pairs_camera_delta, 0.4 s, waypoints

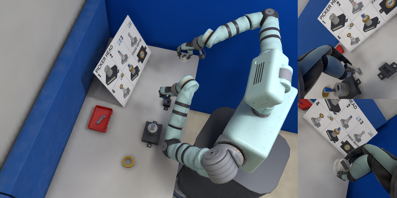R 187 -227 1485, -3 49 87, -91 -37 18, 31, tips 13 18 104, 17 62 105, 3 60 105. L 81 -8 1415, -3 48 88, 97 22 -9, 1, tips 13 -29 104, 13 -48 105, 6 -37 54. Base. Camera 1397, 3 -49 -87

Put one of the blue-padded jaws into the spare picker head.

R: position x=+0 y=+0 z=+0 grip=-15 thumb thumb_x=+1 thumb_y=+17 thumb_z=-4 index index_x=+0 index_y=-12 index_z=-3 middle middle_x=+0 middle_y=-5 middle_z=-1 | L: position x=-34 y=+62 z=-35 rotation rx=-0.5 ry=-0.4 rz=-0.1 grip=-1 thumb thumb_x=+2 thumb_y=-10 thumb_z=-3 index index_x=+2 index_y=+10 index_z=-3 middle middle_x=+0 middle_y=+0 middle_z=-1 | base forward=+0 left=+0 turn_left=+0.0
